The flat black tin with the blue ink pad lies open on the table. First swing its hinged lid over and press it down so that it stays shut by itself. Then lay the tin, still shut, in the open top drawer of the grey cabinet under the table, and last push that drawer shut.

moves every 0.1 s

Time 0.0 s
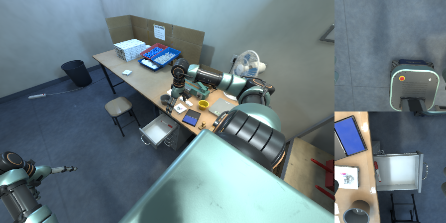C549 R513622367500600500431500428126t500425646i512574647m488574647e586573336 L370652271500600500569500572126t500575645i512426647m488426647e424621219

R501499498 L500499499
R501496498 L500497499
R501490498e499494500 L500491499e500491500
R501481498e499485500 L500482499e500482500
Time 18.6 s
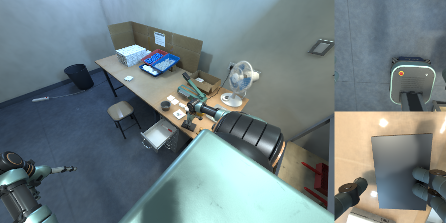C549 R546691386505600509451510413056t500462645i512536646m488536646e583604318 L370652272500600500569500572126t500575645i512426647m488426647e424621219

R501510498
R501511499i500502501
Ri500503502m500503502
Ri500504502m500504502
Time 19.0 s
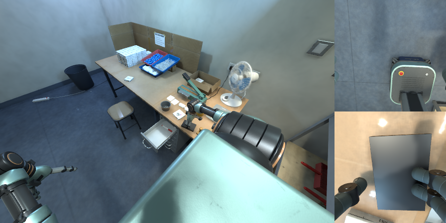C549 R546692387504600508451509413055t500462646i512534645m488534645e582605319 L370653272500600500569500572126t500575645i512426647m488426647e424621221

Ri500505502
Ri500506503m500505503
R502509499t500497500i500510503m500509503
R502502499t500488500i500520502m500520502
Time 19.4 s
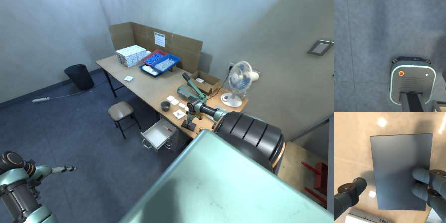C549 R546692387504600508452509413058t500460646i512535646m488535646e582605319 L370653272500600500569500572126t500575645i512426647m488426647e424621221

R501495498t500484500i500528500m500527500
R500495496500501500500i500529499m500528499
R499496494498500501500i500520497m500518498
R498497493497500502500i500499499m500499499 L501499497
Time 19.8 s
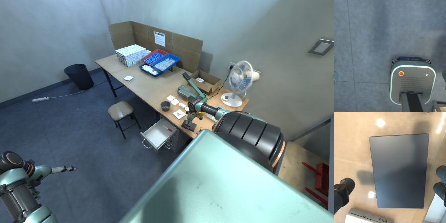C549 R546690384503600505451506413101t500446646i512565646m488564646e584603318 L370652271500600500569500572126t500575645i512426647m488426647e424621219

R497498493497500502500i500490500m500491500
R497499494496500502500i500489501m500490501
R497501495496500502500
R499507496m500497500
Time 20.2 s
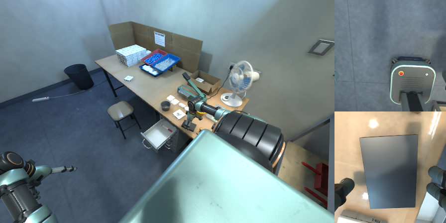C549 R544691382500600500451500413091t500446646i512554647m488554647e583603319 L370652271500600500569500572126t500575645i512426647m488426647e424621219

R500513497499500501500
R500513498i500499500
R500511499
R500505499
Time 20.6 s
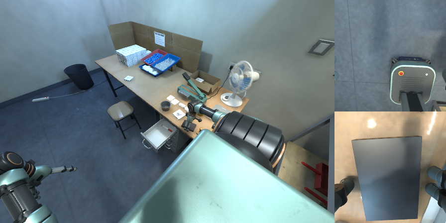C549 R544696382500600499451499413090t500446646i512554647m488553646e580607317 L370652271500600500569500572126t500575645i512426647m488426647e424621219

hold
hold
R501499499t500504500i500496500m500495500
Rt500511500i500488500m500488500
Rt500511500i500488500m500488500
